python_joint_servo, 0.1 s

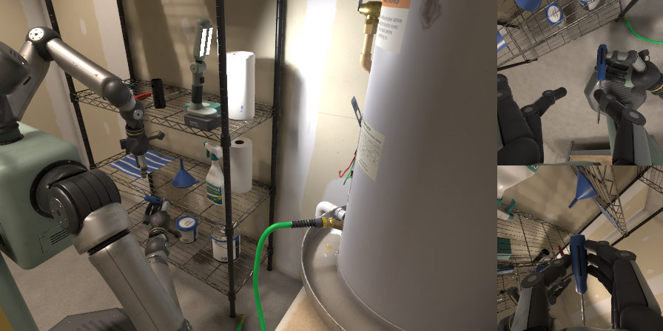R joints -5 40 -52 121 16 5 -120, 439 8 655, 70 71 8, -42 50 -76, 20, tips 0 -21 145, 23 15 146, 0 17 146, -23 17 146. L joints 135 11 -116 118 -66 29 -106, 429 62 794, 8 15 -99, -45 -88 -17, 42, tips 0 31 145, 23 -103 129, 0 -29 146, -23 -102 129. Torso joints 459. Camera -194 -815 1355, 73 49 -48, 55 -83 0
right.servo_j([-0.086, 0.703, -0.914, 2.108, 0.277, 0.087, -2.086])
right.gripper.move(0.020)
right.move_thumb(0.000, -0.021, 0.145)
right.move_index(0.023, 0.015, 0.146)
right.move_middle(0.000, 0.017, 0.146)
right.move_ring(-0.023, 0.017, 0.146)
left.servo_j([2.362, 0.196, -2.026, 2.064, -1.146, 0.514, -1.848])
left.gripper.move(0.042)
left.move_thumb(0.000, 0.031, 0.145)
left.move_index(0.023, -0.103, 0.129)
left.move_middle(0.000, -0.029, 0.146)
left.move_ring(-0.023, -0.102, 0.129)
torso.move(0.459)

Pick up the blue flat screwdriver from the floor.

right.servo_j([-0.086, 0.703, -0.914, 2.107, 0.277, 0.089, -2.087])
right.gripper.move(0.005)
right.move_thumb(0.000, 0.008, 0.131)
right.move_index(0.023, 0.000, 0.141)
right.move_middle(0.000, 0.000, 0.139)
right.move_ring(-0.023, 0.003, 0.140)
left.servo_j([2.285, 0.029, -2.045, 1.966, -1.151, 0.544, -1.868])
torso.move(0.460)
